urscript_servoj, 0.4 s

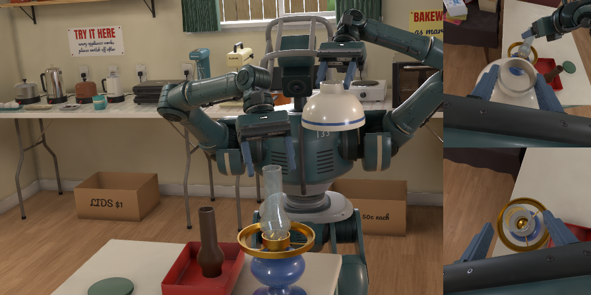R joints 130 20 -102 73 -75 75 -145, 576 -56 308, 54 18 -82, 32 -95 0, 80. L joints 152 40 -81 109 -74 87 -120, 344 85 439, 77 -27 -58, -33 -94 0, 57. Torso joints 251. Base. Camera 1825 34 725, -95 -15 -28, -13 99 -8
servoj([2.2763, 0.3509, -1.7723, 1.2814, -1.3022, 1.3097, -2.5235]) # right
rq_move(70) # right
servoj([2.6518, 0.6931, -1.4146, 1.8999, -1.2856, 1.5106, -2.0969]) # left
rq_move(124) # left
set_torso([0.251])
set_base([0.000, 0.000, 0.0000])

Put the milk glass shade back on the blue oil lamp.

servoj([2.3511, 0.4116, -1.7405, 1.2039, -1.2739, 1.4419, -2.5950]) # right
servoj([2.5621, 0.5460, -1.4784, 1.7520, -1.4166, 1.4416, -2.1140]) # left
rq_move(146) # left
set_base([0.000, 0.000, -0.0001])
